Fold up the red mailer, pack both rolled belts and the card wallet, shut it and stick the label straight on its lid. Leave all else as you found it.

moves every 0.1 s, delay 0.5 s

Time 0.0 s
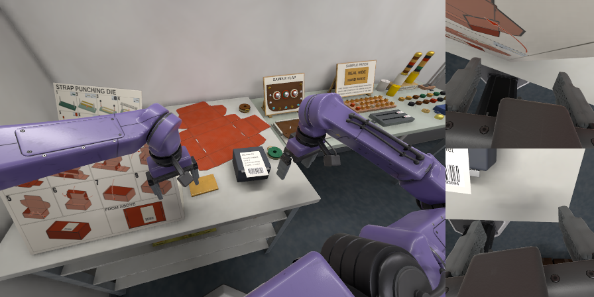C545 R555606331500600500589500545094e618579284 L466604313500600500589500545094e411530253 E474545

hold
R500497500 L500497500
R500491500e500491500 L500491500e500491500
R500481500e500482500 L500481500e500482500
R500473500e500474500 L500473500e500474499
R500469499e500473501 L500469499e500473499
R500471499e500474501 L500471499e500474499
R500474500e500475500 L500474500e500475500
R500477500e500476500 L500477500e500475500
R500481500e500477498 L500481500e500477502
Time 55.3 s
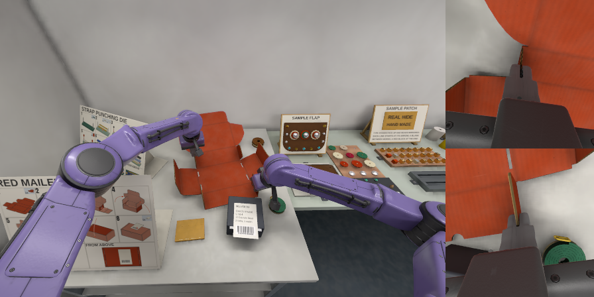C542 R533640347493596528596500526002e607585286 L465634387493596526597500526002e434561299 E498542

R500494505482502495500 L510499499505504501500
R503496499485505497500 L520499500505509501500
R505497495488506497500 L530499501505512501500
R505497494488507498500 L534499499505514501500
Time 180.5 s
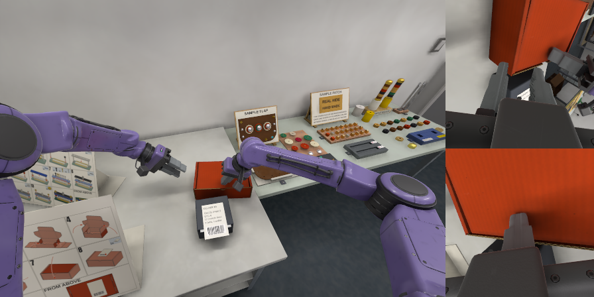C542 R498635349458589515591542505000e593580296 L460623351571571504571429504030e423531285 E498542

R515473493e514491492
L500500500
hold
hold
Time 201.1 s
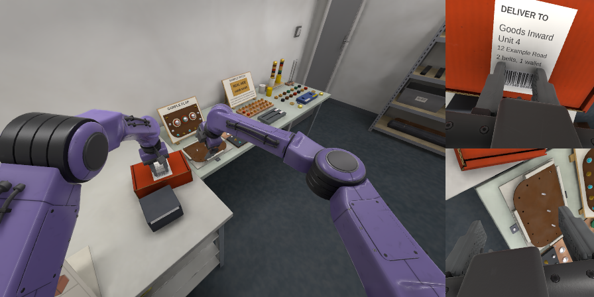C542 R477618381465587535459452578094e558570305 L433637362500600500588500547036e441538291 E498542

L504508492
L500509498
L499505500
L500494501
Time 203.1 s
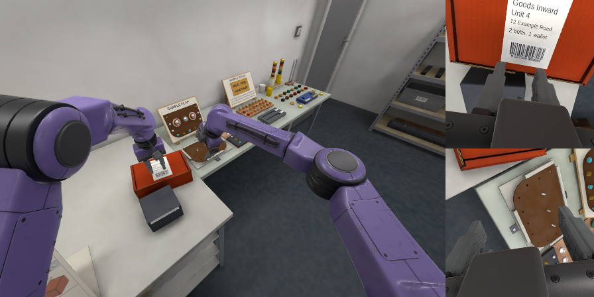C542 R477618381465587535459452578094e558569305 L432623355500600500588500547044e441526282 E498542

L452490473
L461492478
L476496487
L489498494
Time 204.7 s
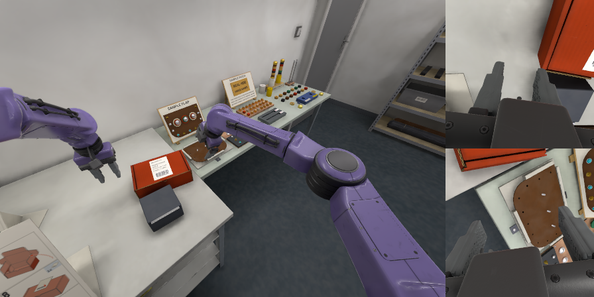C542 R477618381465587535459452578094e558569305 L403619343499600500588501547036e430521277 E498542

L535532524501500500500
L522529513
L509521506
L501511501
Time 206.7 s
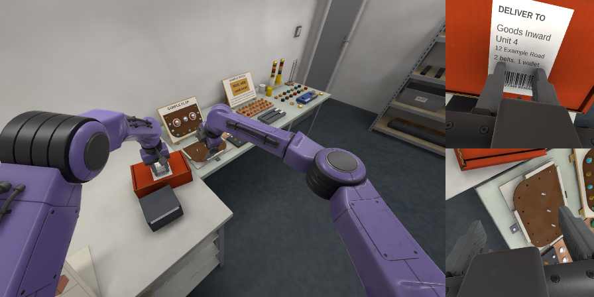C542 R477618381465587535459452578094e558569304 L434636362499600502588500547036e443537290 E498542

L499505501
hold
hold
L499493501
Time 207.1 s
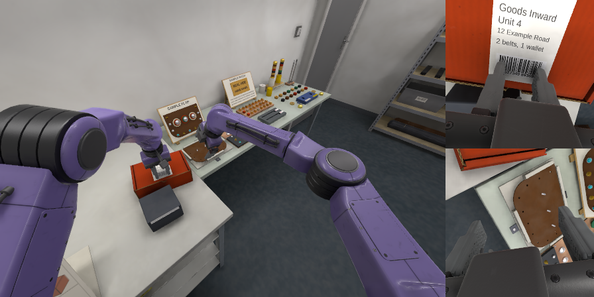C542 R477618381465587535459452578094e558570305 L436637358499600503588500547036e444534288 E498542

L499483501
L499481501e503491494
Re499504501
hold
L501500500
hold
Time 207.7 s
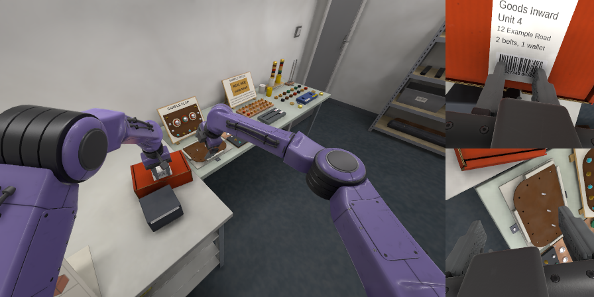C542 R477618381465587535459452578094e558569304 L436635357499600502588500547036e444533287 E498542

hold
hold
L500489499500500500540
L498479498500500500540
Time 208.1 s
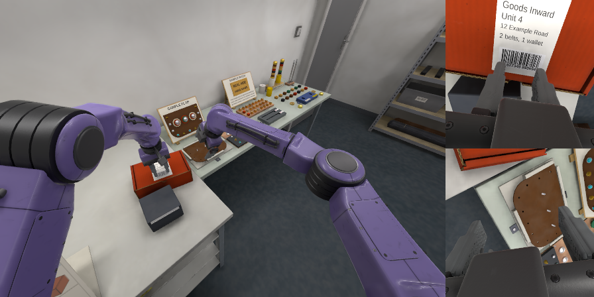C542 R477618381465587535459452578094e558571305 L436632358499600502588500547036e445532286 E498542

L488474494500500500540
L477478487500500500540
L462483478499500500540
L452486473499500499540
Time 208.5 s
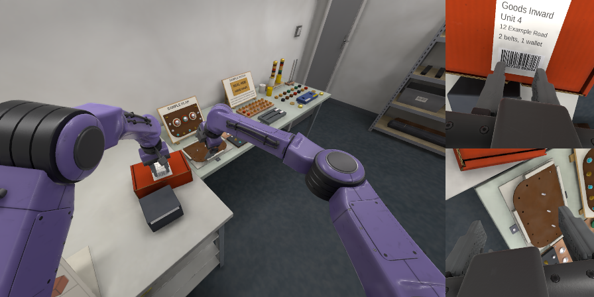C542 R477618381465587535459452578094e558571305 L436632358499600502588500547036e445531286 E498542

L445488470499500499540
L444488469
L444488468499500500500
L446488469498500500500
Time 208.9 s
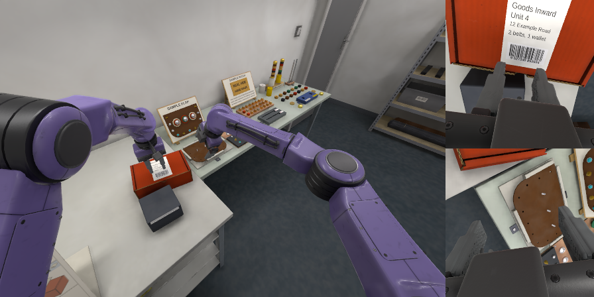C542 R477618381465587535459452578094e558571305 L429623354499600502588500547054e442525281 E498542

L452490473
L462492478
L477495487
L490498494
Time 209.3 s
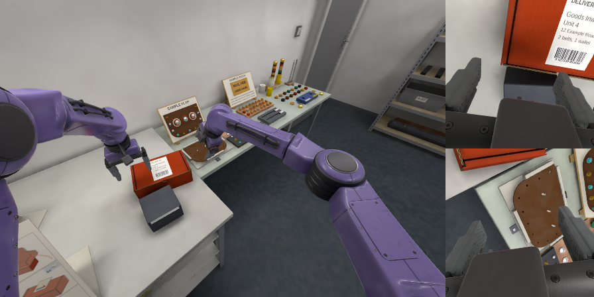C542 R477618381465587535459452578094e558571305 L410619343500600502588499547094e432519274 E498542

hold
hold
hold
hold
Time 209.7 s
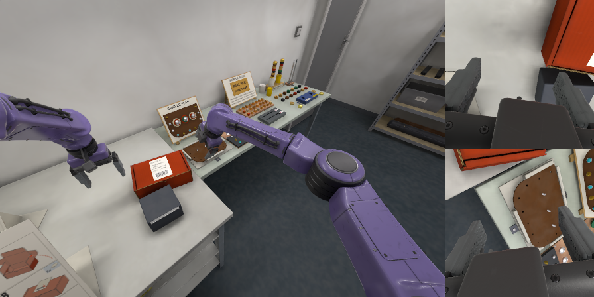C542 R477618381465587535459452578094e558571305 L395615334500600500588499547094e424516269 E498542

hold
hold
hold
hold
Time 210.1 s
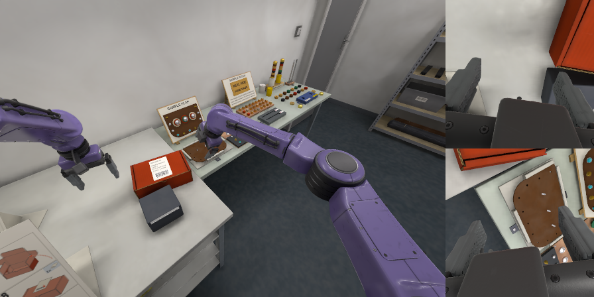C542 R477618381465587535459452578094e558571304 L394615334500600500588500547094e424516269 E498542

hold
hold
hold
hold
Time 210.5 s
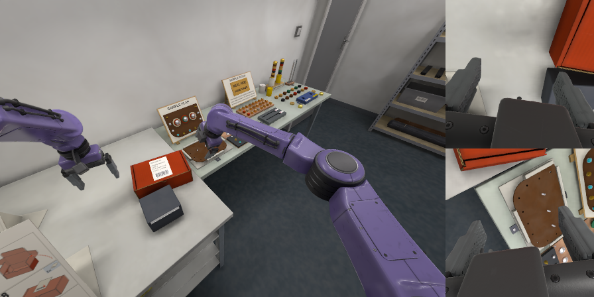C542 R477618381465587535459452578094e558571305 L394615334500600500588500547094e424516269 E498542

hold
hold
hold
hold
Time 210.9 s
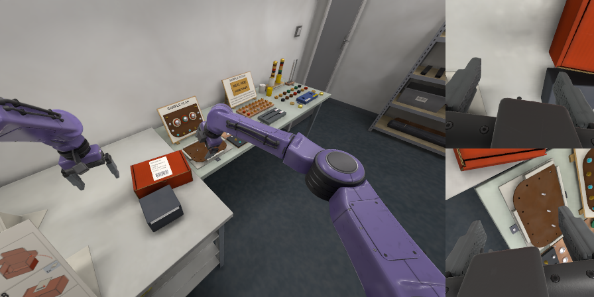C542 R477618381465587535459452578094e558571305 L394615334500600500588500547094e424516269 E498542

hold
hold
hold
hold
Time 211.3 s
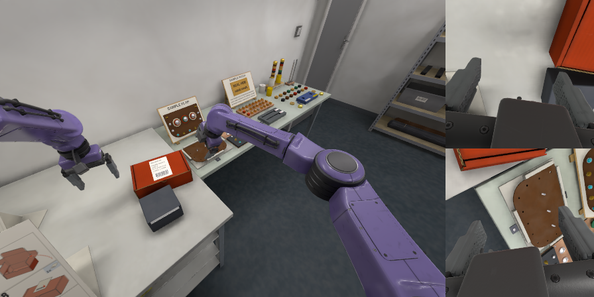C542 R477618381465587535459452578094e558571305 L394615334500600500588500547094e424516269 E498542

done
